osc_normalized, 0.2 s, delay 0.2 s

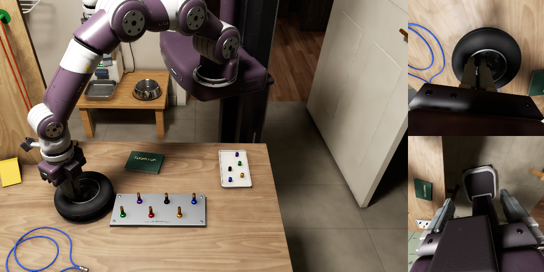R 350 -1 237, 0 0 -100, 0 -100 0, 94. L 517 356 60, 0 0 -100, -79 -61 0, 9. Base. Camera 427 1013 747, -29 -70 -65, -93 36 2

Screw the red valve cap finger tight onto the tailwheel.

[0.000, 0.000, 0.000, 0.000, 0.000, 0.000, -1.00, -0.001, 0.002, 0.000, 0.006, -0.003, -0.162, 0.87, 0.000, 0.000, 0.000]
